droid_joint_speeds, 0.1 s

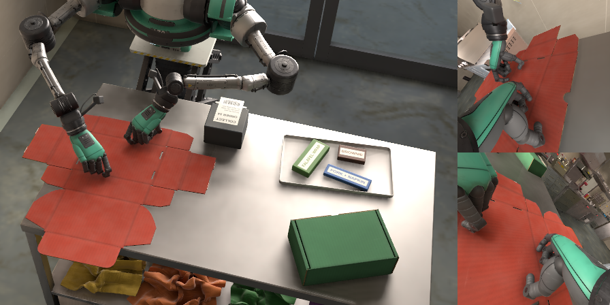R joints 91 29 -84 73 93 -52 -18, 632 -30 1, 2 1 -100, 53 85 2, 33, tips 15 16 108, 15 84 110, 6 44 75, -10 40 66, -21 39 59. L joints 82 52 -79 121 59 -60 32, 476 60 2, 2 0 -100, -76 66 -1, 31, tips 16 -14 109, 16 -78 110, 6 -43 74, -10 -40 66, -21 -39 60. Torso joints 200. Base. Camera 1795 601 1474, -67 -14 -73, -25 97 5

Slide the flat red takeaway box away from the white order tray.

[-0.02, 0.51, -0.05, 0.78, -0.23, 0.07, 0.38, 0.64, 0.000, 0.000, 0.000, 0.000, 0.000, 0.000, 0.000, 0.000, 0.000, 0.000, 0.000, 0.000, 0.000, 0.000, 0.000, -0.01, -0.03, -0.08, 0.36, -0.28, -0.16, 0.39, 0.65, 0.000, 0.000, 0.000, 0.000, 0.000, 0.000, 0.000, 0.000, 0.000, 0.000, 0.000, 0.000, 0.000, 0.000, 0.000, 0.001, 0.000, 0.000, 0.00]
